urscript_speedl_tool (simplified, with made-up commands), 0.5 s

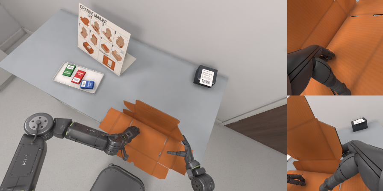R 165 734 50, -78 46 43, 48 -1 88, 81, tips 13 -10 103, 18 90 104, 3 90 106, -11 90 102, -24 88 86. L -47 833 87, -5 100 -4, -74 -6 -67, 81, tips 13 11 103, 18 -89 104, 3 -90 105, -11 -90 102, -24 -88 86. Base. Camera 851, 2 92 39, 100 -2 0

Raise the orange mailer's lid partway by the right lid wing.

right: speedl(in_tool([-0.050, -0.092, 0.030, -0.27, 0.00, -0.51]), a=5)
right: rq_move(0)
right: set_thumb([0.000, 0.000, 0.000])
right: set_index([0.000, -0.003, 0.000])
right: set_middle([0.000, 0.000, 0.000])
right: set_ring([0.000, 0.000, 0.000])
right: set_little([0.000, 0.000, 0.000])
left: speedl(in_tool([0.000, 0.000, 0.000, 0.00, 0.00, 0.00]), a=5)
left: rq_move(0)
left: set_thumb([0.000, 0.000, 0.000])
left: set_index([0.000, 0.000, 0.000])
left: set_middle([0.000, 0.000, 0.000])
left: set_ring([0.000, 0.000, 0.000])
left: set_little([0.000, 0.000, 0.000])
set_base([0.000, 0.000, 0.000])
